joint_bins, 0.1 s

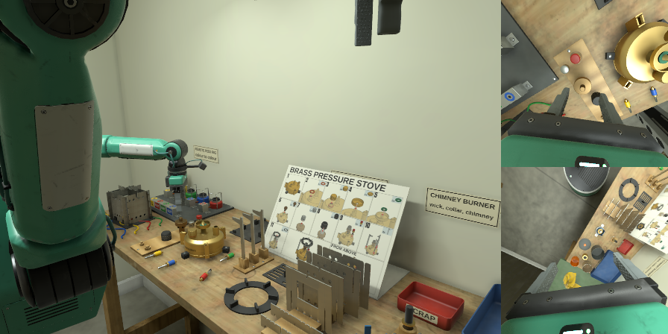R joints 2 147 6 66 -37 115 -149, 401 -531 603, 0 0 -100, 65 76 0, 110. L joints 107 68 -106 114 -84 86 12, 511 362 116, 0 -1 -100, -55 -84 1, 59. Torso joints 601. Base. Camera 36 -802 548, 55 80 -23, 82 -57 -4

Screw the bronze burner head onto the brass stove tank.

128 128 128 128 128 128 128 255 127 128 127 127 128 127 128 137 128 128 128 128
